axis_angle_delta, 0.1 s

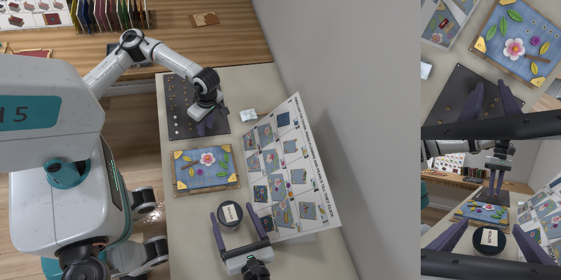R 438 -186 96, 7 95 -31, 100 -7 0, 105. L 470 137 73, 0 -1 -100, -87 -49 0, 35. Base. Camera 284 -343 898, 20 45 -87, 94 -35 3

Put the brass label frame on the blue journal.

right position: 0.0 0.0 0.0; rotation: -0.63 0.07 0.77 0.2
left position: 1.4 6.1 -0.1; rotation: 0.01 0.00 -1.00 12.5
base: 0.0 0.0 0.0
